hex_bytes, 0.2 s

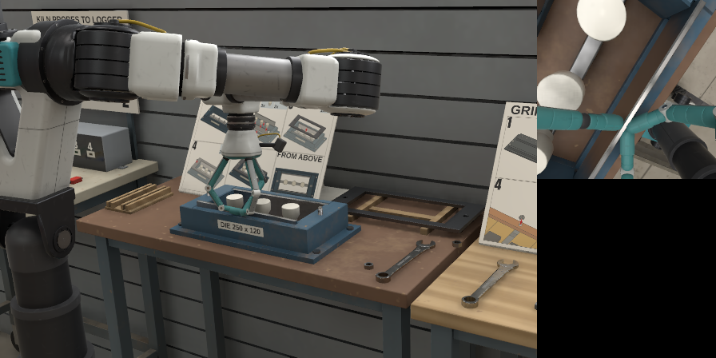R -91 572 1498, -5 99 -15, -55 -15 -82, 2, tips 0 -10 167, 3 4 167, -5 4 167. Base. Camera 1467, -2 30 95, 100 6 0

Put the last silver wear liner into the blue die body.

800800800800800800FFF80077F84188085A84E78084D84E800800800
